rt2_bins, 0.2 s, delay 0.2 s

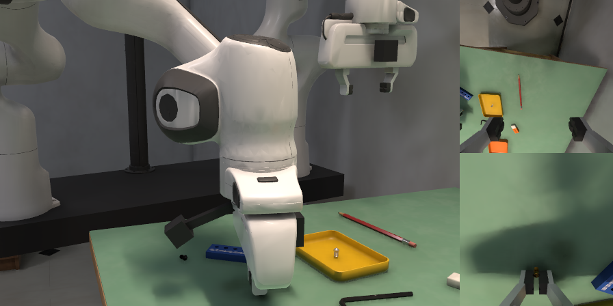R 742 -154 20, 0 0 -100, -93 37 0, 6. L 543 197 225, 0 0 -100, 0 100 0, 80. Camera 1219 -450 294, -86 47 -21, 48 88 0

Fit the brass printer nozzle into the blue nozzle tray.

0 126 129 140 128 128 128 255 128 128 128 128 128 128 0
